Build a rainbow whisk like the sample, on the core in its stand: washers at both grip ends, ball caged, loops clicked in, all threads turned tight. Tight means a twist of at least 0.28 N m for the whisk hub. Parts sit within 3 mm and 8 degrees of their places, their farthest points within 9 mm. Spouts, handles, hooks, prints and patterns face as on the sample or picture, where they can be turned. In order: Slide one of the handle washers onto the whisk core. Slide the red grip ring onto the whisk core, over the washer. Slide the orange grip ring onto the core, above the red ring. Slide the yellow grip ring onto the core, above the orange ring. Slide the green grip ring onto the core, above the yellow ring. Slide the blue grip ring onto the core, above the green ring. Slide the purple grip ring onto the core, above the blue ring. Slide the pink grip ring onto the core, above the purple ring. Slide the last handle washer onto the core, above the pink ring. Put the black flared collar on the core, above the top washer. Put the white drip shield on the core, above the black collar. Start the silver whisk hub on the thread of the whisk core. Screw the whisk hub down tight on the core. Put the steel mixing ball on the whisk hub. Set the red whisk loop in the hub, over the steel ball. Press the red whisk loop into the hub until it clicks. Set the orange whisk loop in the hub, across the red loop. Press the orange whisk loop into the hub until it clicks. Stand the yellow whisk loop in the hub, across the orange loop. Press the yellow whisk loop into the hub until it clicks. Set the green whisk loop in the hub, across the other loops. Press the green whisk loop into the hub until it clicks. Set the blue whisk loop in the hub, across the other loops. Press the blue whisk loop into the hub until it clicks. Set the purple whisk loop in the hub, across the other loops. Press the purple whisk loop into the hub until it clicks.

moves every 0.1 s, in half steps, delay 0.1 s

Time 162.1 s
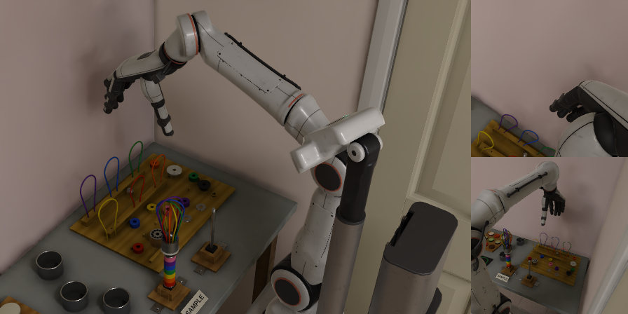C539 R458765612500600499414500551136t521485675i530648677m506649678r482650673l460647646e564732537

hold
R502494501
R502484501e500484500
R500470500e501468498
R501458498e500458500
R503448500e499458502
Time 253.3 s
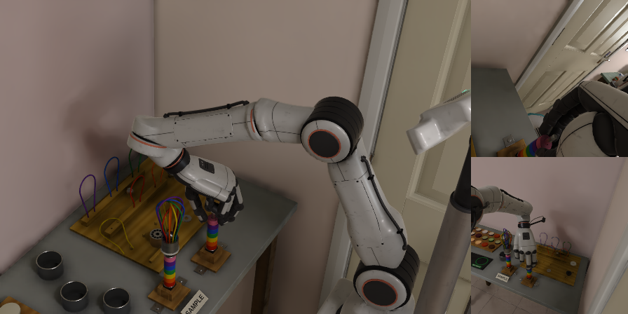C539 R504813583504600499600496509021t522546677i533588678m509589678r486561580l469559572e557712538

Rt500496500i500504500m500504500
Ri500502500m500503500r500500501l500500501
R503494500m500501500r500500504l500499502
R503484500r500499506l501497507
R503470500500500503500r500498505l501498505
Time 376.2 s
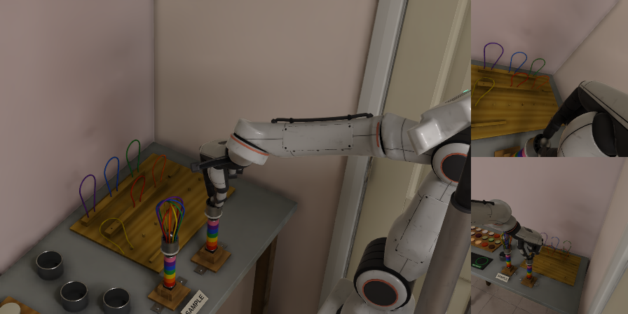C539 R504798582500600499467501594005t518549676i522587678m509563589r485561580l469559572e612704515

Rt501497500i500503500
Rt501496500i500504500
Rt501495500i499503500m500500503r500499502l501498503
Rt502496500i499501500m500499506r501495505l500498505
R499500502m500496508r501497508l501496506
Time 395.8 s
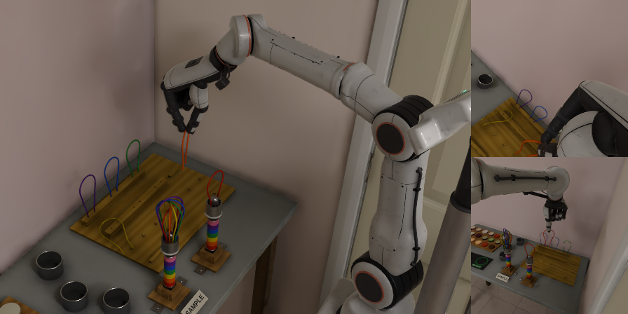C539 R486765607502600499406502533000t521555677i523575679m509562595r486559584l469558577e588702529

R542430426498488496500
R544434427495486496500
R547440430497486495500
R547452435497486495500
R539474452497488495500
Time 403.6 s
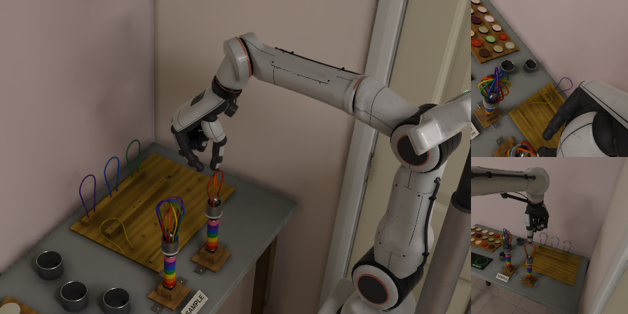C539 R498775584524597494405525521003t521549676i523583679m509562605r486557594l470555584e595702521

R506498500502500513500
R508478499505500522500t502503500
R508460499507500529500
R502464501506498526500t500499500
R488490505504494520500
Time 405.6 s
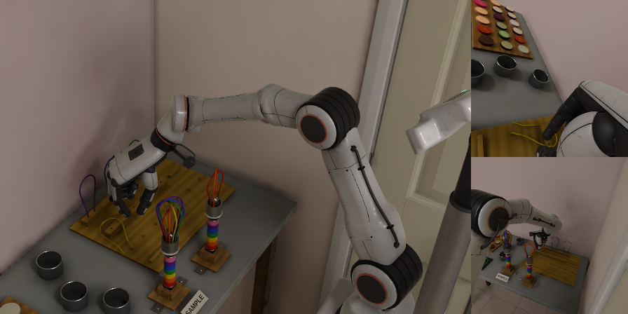C539 R454828599501600499404501474002t522550676i523583679m509562605r486557594l470555584e557717553

R479540506500490503500
R489520504
hold
hold
hold
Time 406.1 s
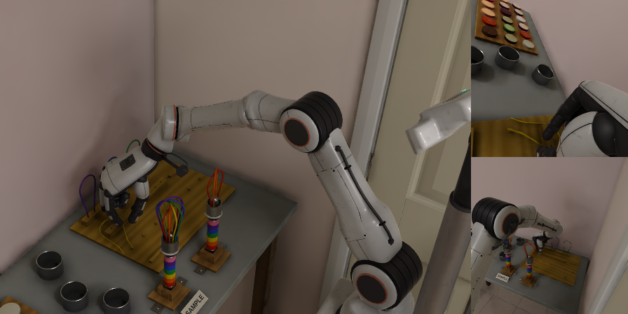C539 R450836600500600499405500468002t522550676i523583679m509562605r486557594l470555584e550723559

R501500496500500497500
R499504492501500493500
R496510486499500489500
R496514483497500485500
R498516490499500489500
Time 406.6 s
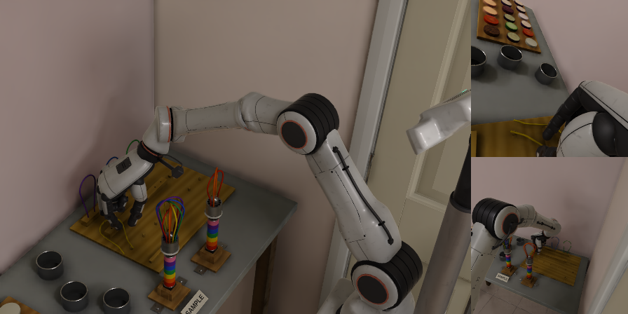C539 R449837598506600498405506468002t522550676i523583679m509562605r486557594l470555584e549724558

R500514494500500494500
R501514496500500497500
R501514498t500502500i500496499
Rt500504500i501494500
R503502500t500504500
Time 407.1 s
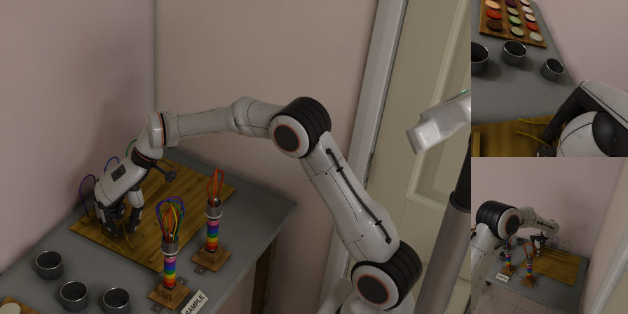C539 R449842597511599498406510468000t522551676i523581678m509562605r486557594l470555584e545727559

Rt500504500i501495500
Rt499504500i500495499
Rt500504500i500496500
Rt500502499i500496499m500500499r500500499
Rt501504498i501494498m500500495r500500496l500501497
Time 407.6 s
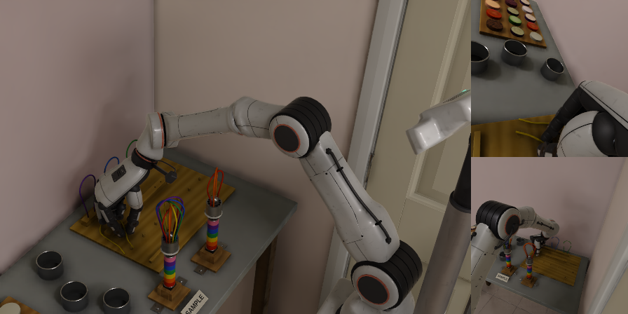C539 R449842597511599498406510468000t521555677i523577679m509562605r486557594l470555584e545727559

R502494501l501500496
R502488501i500500499m500500495r500500496l501501496
R503480500i500501499m500500496r500500496l501501497
R501476498m500500496r500500496l500501497
R501476498m500500496r500501496l500501497
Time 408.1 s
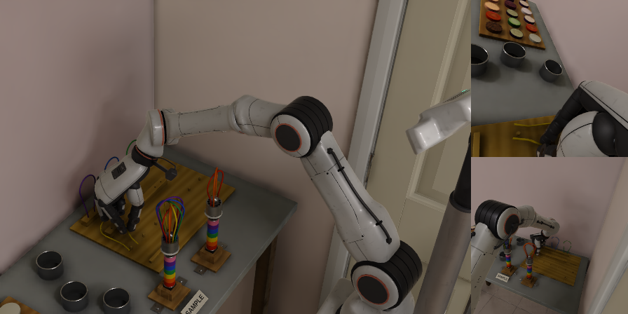C539 R449839597511599498406510468000t521552677i524571678m509562598r486557588l470557579e546726559

R503480500
R503486500
Rm500500499r500502498
hold
hold
R506498505500496503500
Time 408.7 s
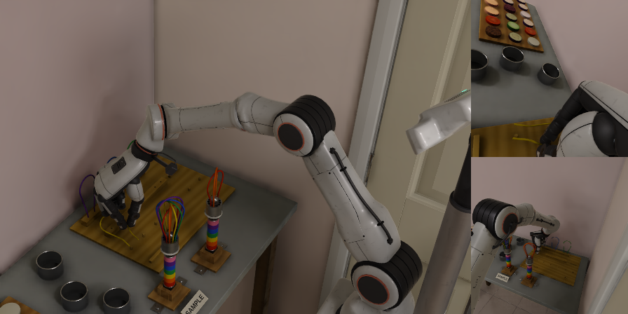C539 R449836597511599498406510468000t521552677i524571678m509562594r486559584l469558577e547725558

R511498515499492507500
R519500527497484513500
R527502536496478517500
R533502544495474522500
R533502547495474522500
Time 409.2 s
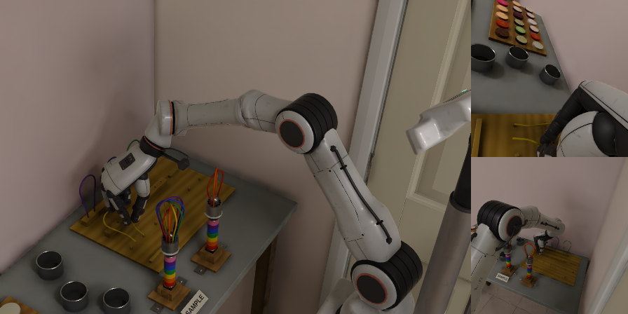C539 R452836602503600498410501457000t521552677i524571678m509562594r486560584l469558577e549726562

R529502540493478518500
R524504534493482515500
R514510520495488509500
R508518509497494503500
R503520500
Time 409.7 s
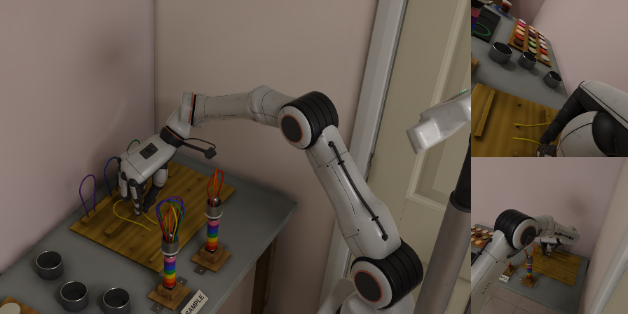C539 R458837612487599492420485442000t521552677i524571678m509562594r486560584l469558576e551732572

R503518500
R501512498
R501506498t501506499i500501500
R501502498t501502499
R501502498t500499500
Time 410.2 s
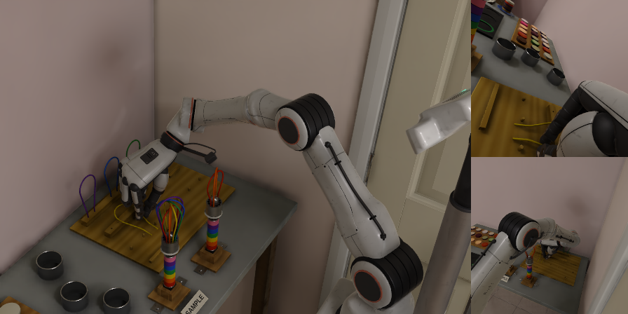C539 R458842612488599491421485441000t521552677i524571678m509562594r486560584l469558576e550734573

Rt500498500i500502501
Rt500498500i499503501
Rt500497500i499504501
Rt500493500i499508501m500500502r500499502l500500501
Rt500491500i498517501m500499506r500499503l501498503
Rt500491500i497519501m500500508r499501505l501498506
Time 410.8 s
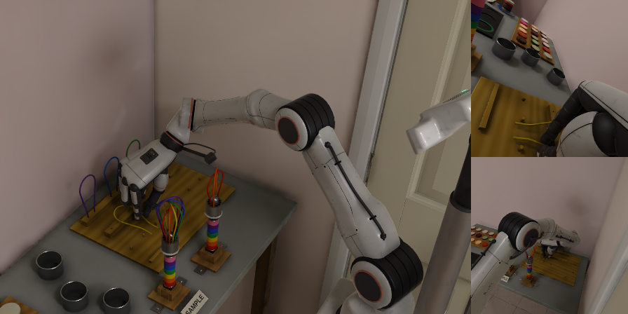C539 R458842612488599491421485441000t521550676i523573678m509562595r486559584l469558577e549734573

Rt500492501i499509500m500500507r499501505l501499506
Ri500498498r500500503l500500503
R504490498m499500503r500500502l500500502
R504476498i501496499r500499502
R500458500500504500500t500501500
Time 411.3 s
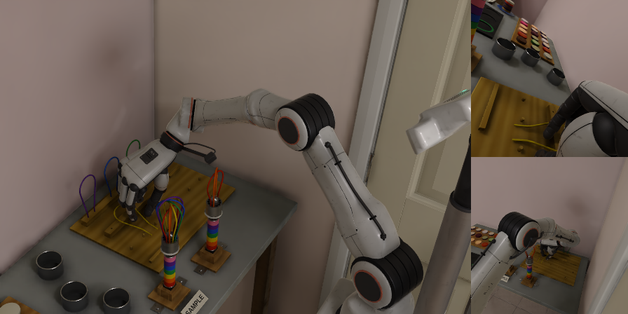C539 R458841612488599491421485441011t521542677i522585678m509562604r486559590l469556583e550734573

R499446502500508500500t500505500i500499500r500499502l501500501
R496454499501518498500t500507500r500499502
R493476499501528498500t500507500
R489490501503534497500t500505500r500499501
R487496502503536497500
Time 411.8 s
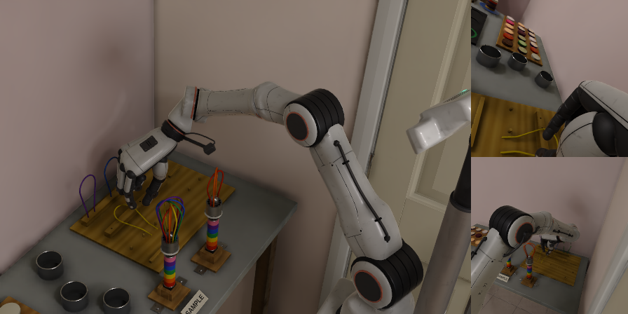C539 R457831612488599493413486452005t521547677i523583678m508562605r486558593l470556585e553727568

R486496501503538497500
R487496502503538497500
R487496502501538496500
R487498502501538496500
R487498502503538497500
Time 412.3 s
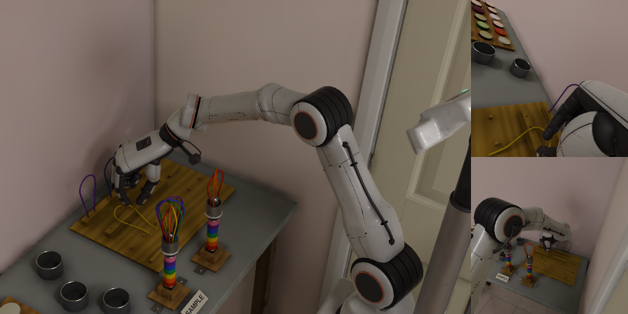C539 R453831614491600497402491485002t521550677i523583678m508562605r486557594l470556585e556721561

R486496501503538497500
R487496502501538496500
R487498502501538496500
R487498502501538496500
R487498502501536496500
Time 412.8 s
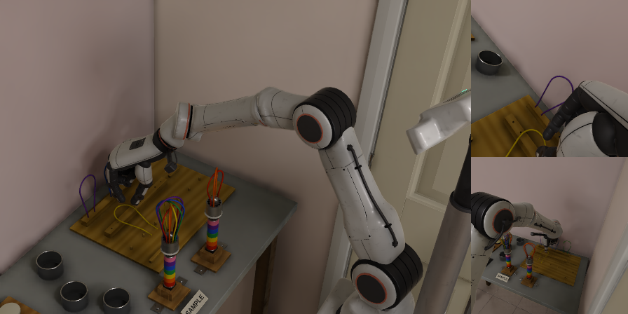C539 R450831615495600500402495520002t521550677i523583678m508562605r486557594l470556585e556718555

R487498502501532496500
R487498502501530496500
R487498502500530497500
R492498503501528498500
R493502502501524498500
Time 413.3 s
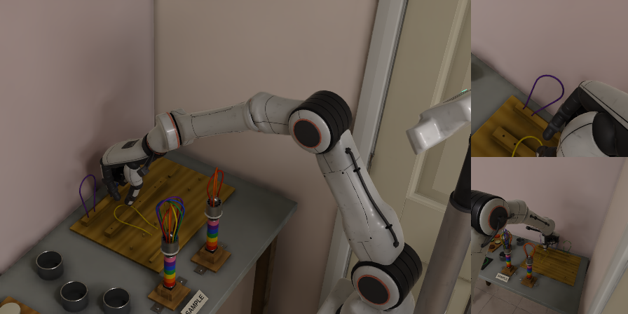C539 R446831615498600499413499549002t521550677i523583678m508562605r486557594l470556585e553718552

R496512502501514498500
R499520502501506498500
R500516500
hold
hold
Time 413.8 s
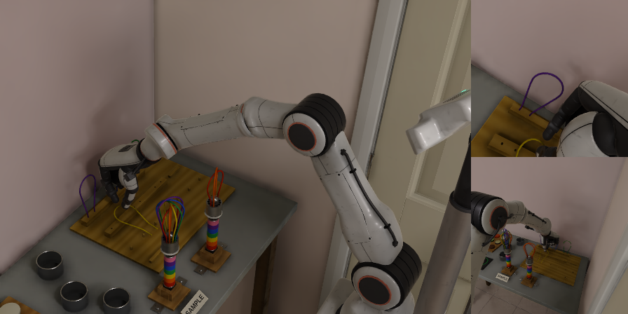C539 R445834616499600499420500559002t521550677i523583678m508562605r486557594l470556585e550719551

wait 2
R503498500
hold
R504496501
hold
R503498500
hold
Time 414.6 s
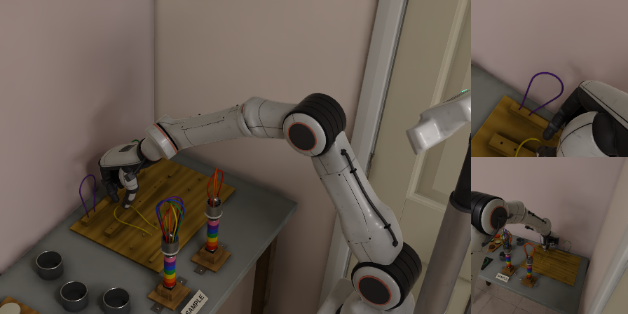C539 R445834616499600499419500559002t521550677i523583678m508562605r486557594l470556585e551719551

hold
R493504499502500501500
R484510497502498504500
R487514497502498504500
R494516498m500501501
R496518499m500501502
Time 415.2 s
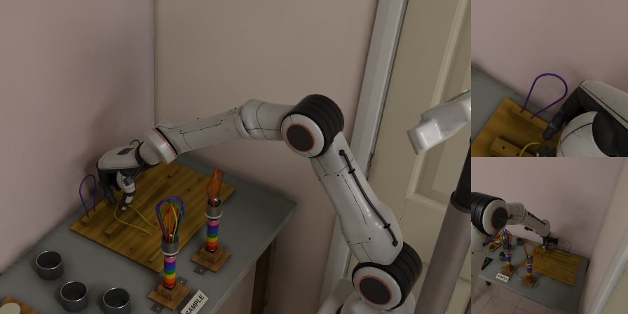C539 R443836616497600501419497559001t521550677i523583678m509561604r486557594l470556585e550720551

R497516500t500503500i500498500
R497512500500498497500t500506500i500496501
hold
Rt500506500i501494500
Rt500507499i501493499
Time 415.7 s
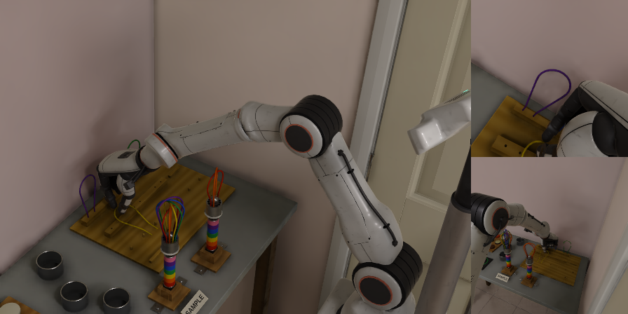C539 R443838616496600501419496559000t521553677i523580679m509560604r486557594l470556585e549721552

Ri501494498m500502501r500500499l500500499
Rt500505498i501494498m500502498r500500496l500500497
Rm500501496l501500496
R500500497t501506498i501494499m500500496r500500496l501501496
R503494497m500500496r500500496l501501496
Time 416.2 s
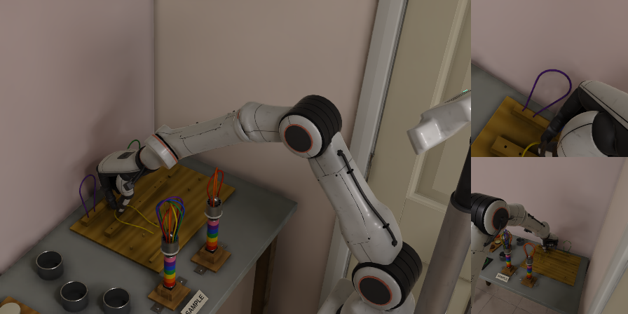C539 R443839616496600502419496559000t521557677i523575678m509561600r486557590l470556581e549721552

R505488494m500501497r500500496
R511486491t500504499i500496499r500501497l500501497
R513490482497500497500m500501499r500502498l500501499
R512494474i501496498
R507496467498500496500i500496499m500501501r500501501l500500501
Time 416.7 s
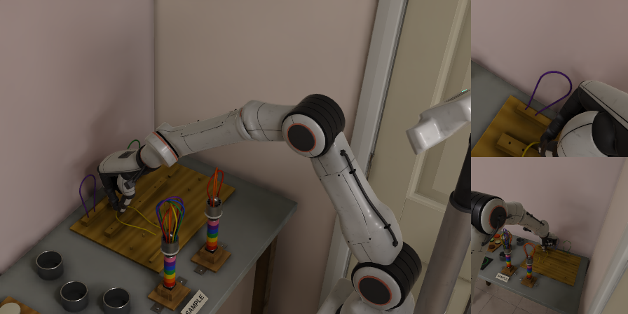C539 R444837613498600500419498559000t521558676i523574679m509562596r486558585l470557577e550719551

R501500464t501504499i501496499m500500502l500499502
R496504465t501505499i501494498l501499501
R493504465t501504499i501495498
R490502468t501505499r499500501l501500500
R492502475r499500500
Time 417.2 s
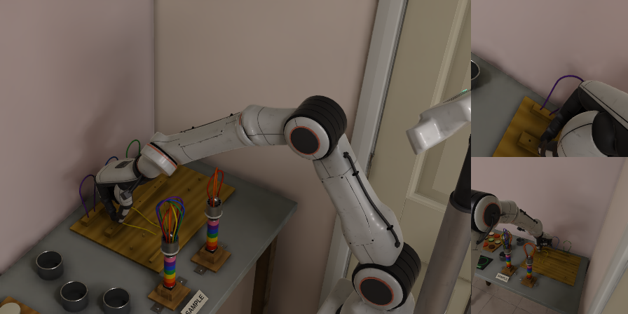C539 R444837603500600500419500559000t521558677i523575679m509562598r486559586l470557579e551718547

R497500485m500500499
Rr500500499l500500499
hold
hold
R502488501t500503499i501495499
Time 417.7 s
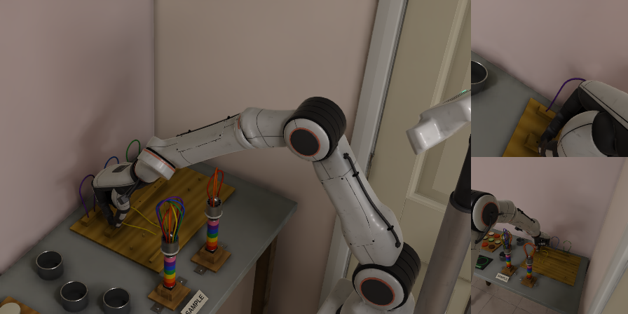C539 R443838601500600500419500559000t521558677i523575679m509562597r486558586l469557578e550717545

R502480504500498500500t500500499i500498499m500500502r500500502l501500502
R504480517500496500500t500495499i500503499m499500506r500500503
R508488533498494499500t500493499i499509500m499500508r500501505l500500504
R509496547498490499500t500493500i499507500m500499505r500500503
R510502553498490499500t500496501m500500503r500500503l500500502
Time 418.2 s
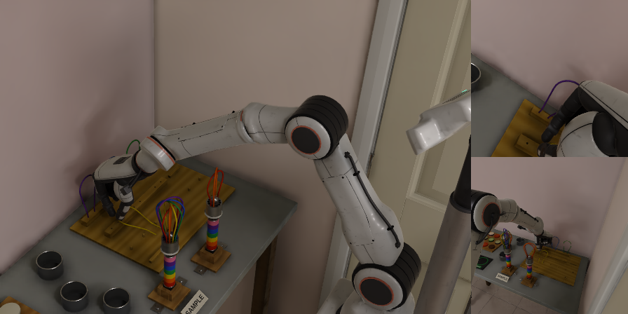C539 R443834606500600499417501556000t521553676i523581678m509562604r486559590l469557581e551717547

R510504543497492500500r500499502l501500502
R508502531497494500500r500499502
Rr500499502l501499501
R503498503t500501500l500499501
hold
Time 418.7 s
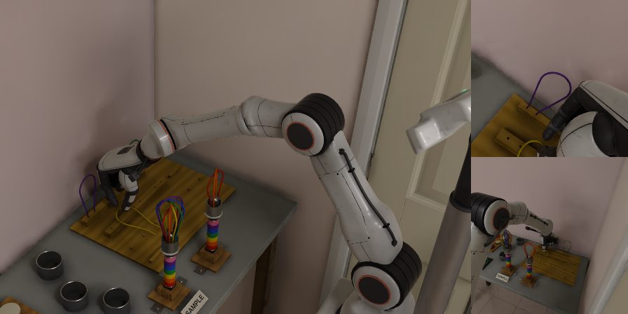C539 R445835614501600497414502551001t521550677i522582678m509562605r486557593l470556584e550720553

hold
R500500500503500500500
R496504499l501500500
R494506498503500500500
R493506499
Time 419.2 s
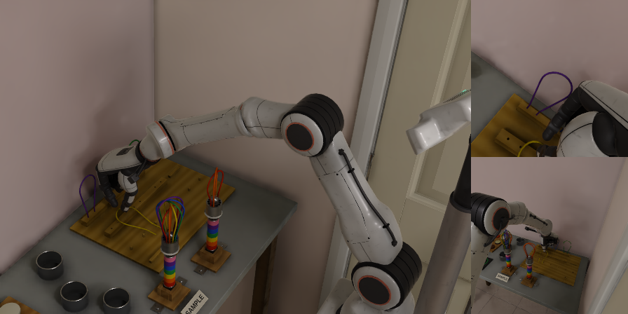C539 R444836614501600499414502551000t521551677i522582678m509562605r486557594l470556585e550720552

R496506499501500498500
R498508499501500498500
R500510500
R502510501
R503508500
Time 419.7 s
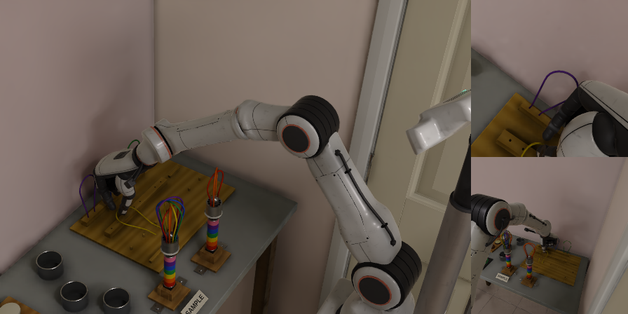C539 R443839614502600500414502551000t521551677i522582678m509562605r486557594l470556584e548722553

R503498500
hold
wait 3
Rt501500500
R504498498
R508498497
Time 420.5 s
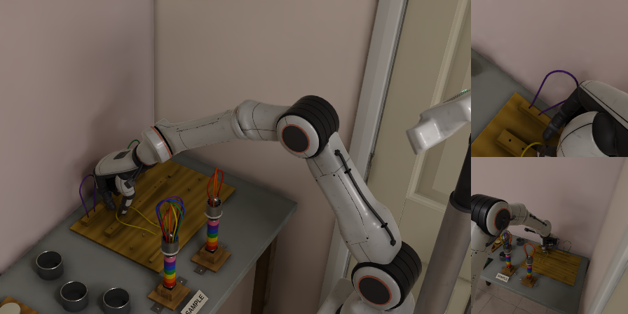C539 R443839614502600500414502551000t521551677i522582678m509562605r486557594l470556584e548722553

R511496493
R514496493
R515496495
R515498495
R512494495
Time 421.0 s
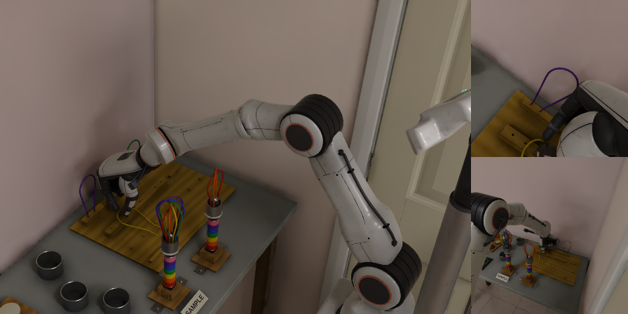C539 R446838613502600500414502551000t522551677i522582678m509562605r486557594l470556584e550720552

R508484497
R508472497
R519470490497500497500
R527474484494500495500
R528478482494500495500
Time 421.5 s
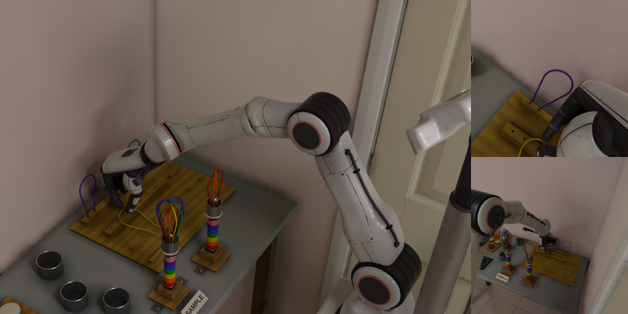C539 R449834611503600500414503551000t522551677i522583678m509562606r486557594l470556584e553717550

R523482485495500496500
R515490492497500497500
hold
hold
hold
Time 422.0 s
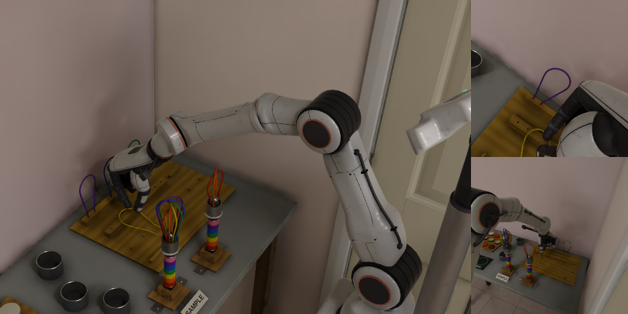C539 R453831608505600496414506551000t522551677i522583678m509562606r486557594l470556584e557715548

Ri500502500
Rt499490502i499514503
Rt499468504i498537504
Rt499449502i498553500
Rt500446496i500550494
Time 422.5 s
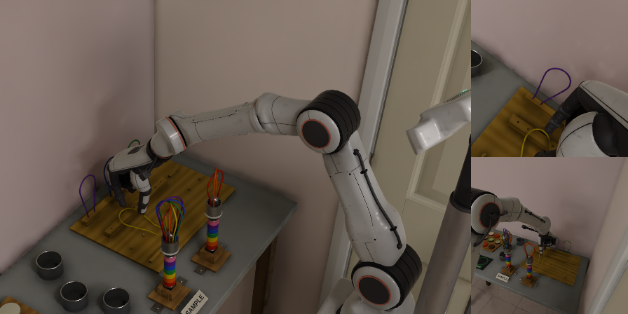C539 R453831608506600496414507551033t521531680i521609683m509562606r486557594l470556584e556715548

Rt501463494
hold
hold
hold
hold
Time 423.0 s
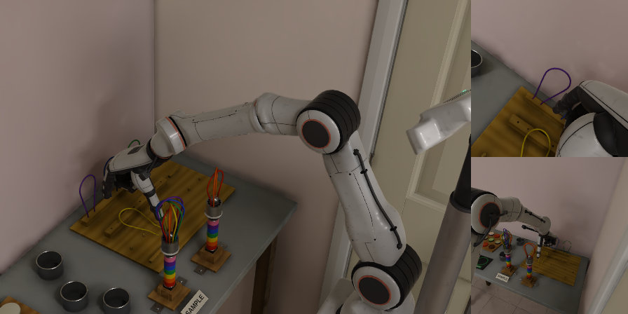C539 R453831608506600496414507551100t522484675i521649676m509562606r486557594l470556584e556715548

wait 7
Rt500509501i500489502
R500498500t500514501i500484502
Rt500516501i500483501
R502498501t500514500i500487500
Rt500514500i500487500
Rt500514500i500486500
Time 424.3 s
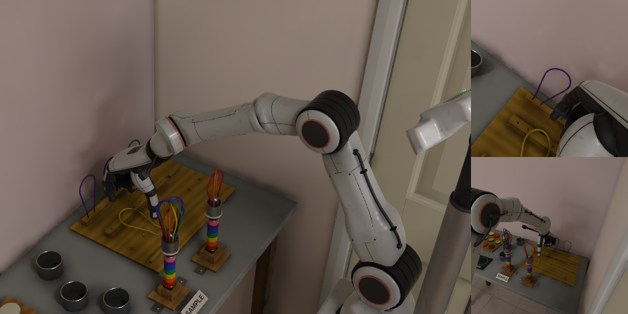C539 R453831609506600496414507551072t522502676i521629678m509562606r486557594l470556584e556715548

R502500501t500514500i500487498
Rt500511497i500487490
R499500502500498500500t499510492i501487482
Rt500510484i502489482
R500500503t501507485i502490489
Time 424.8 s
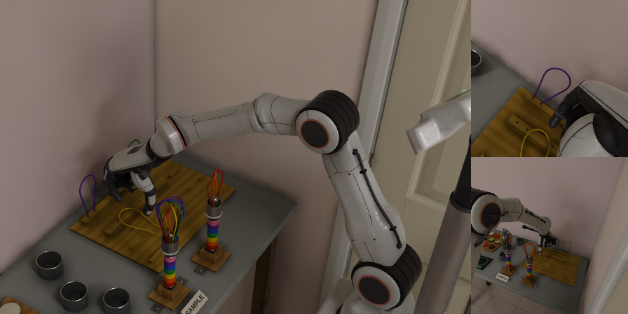C539 R453831609506600496414507550040t522523673i522605667m509562606r486557594l470556584e556715548

R500500503500500503500t501503491i502490496
R500500503t501506493i501490499
R500500503t501511495i501489500
R499500504500498500500i501495500
R499502504499498502500t501508499i500495500
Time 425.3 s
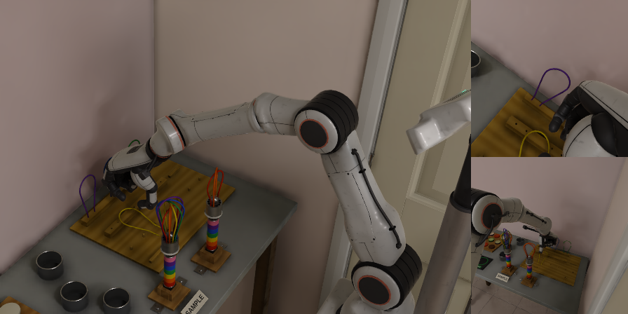C539 R452831610505600496414506550019t523535656i525590656m509561605r486557594l470556584e556716549

R499502504t501507500
R500500506500498503500t501502500i500499500
R499500504t501500499i501496498m500500499r500500499l500500499
R499500504t500499500i500499500m500501500r500500501l500500501
R499500504t500505500r500500501l500500501
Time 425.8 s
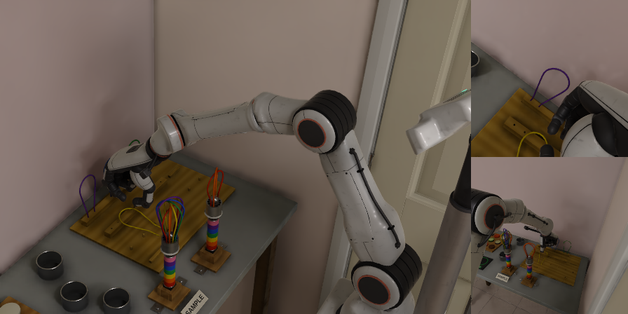C539 R451832611503600496413505548009t525543654i525585656m509561605r486557593l470556584e555716550

R498500506500498503500r500500501
R498502506t500505499i500496499m500500499r500500498l500500498
R498502506t500501500i500499500m500500501r500500499l500500499
R497500503500500503500t500501500i500497499m500500501
R499500502500498503500i500502500r500500501
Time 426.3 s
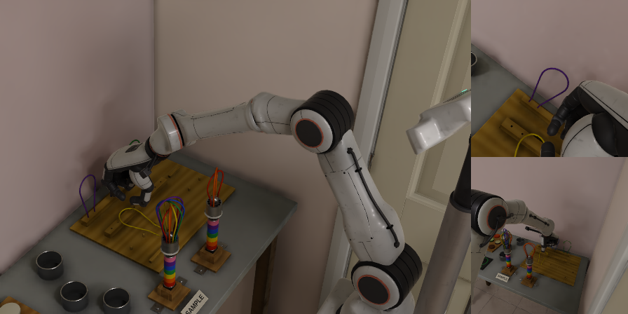C539 R450833613502600496412504548003t525548654i525583656m509562604r486557593l469556584e554717551

R500502503i500501500
R499502504
R499500504
R500498503
R500500503500498503500
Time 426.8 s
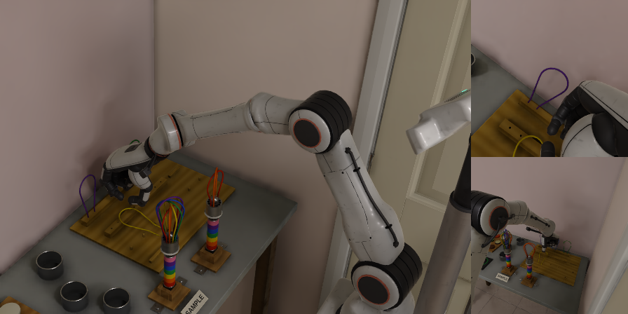C539 R449834614501600496412503547003t525549654i526584656m509562605r486557594l469556584e553718552

R500500503
R500500503
hold
R502500501
R500500503
